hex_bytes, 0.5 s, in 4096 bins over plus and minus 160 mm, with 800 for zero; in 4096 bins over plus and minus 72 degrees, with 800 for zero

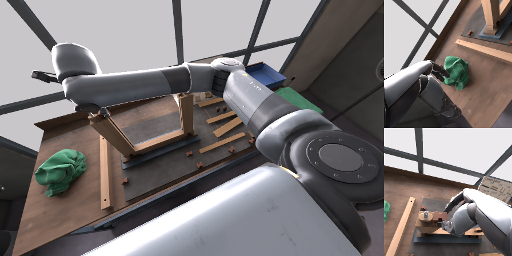R -312 353 324, -23 95 -23, -5 22 97, 6, tips 16 32 123, 25 63 124, 6 45 63, -14 43 56. L -655 459 31, -11 97 -20, 13 -19 -97, 80, tips 17 1 123, 28 -94 125, 6 -95 125, -17 -95 121. Base. Head -24 55. Camera 742, 0 82 57, 100 0 0

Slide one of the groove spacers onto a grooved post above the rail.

79B7E88797658C87AAFFF8008008008008008008008008008008008008008008008008008002A5800800800800800800800800800800800800800800800800800
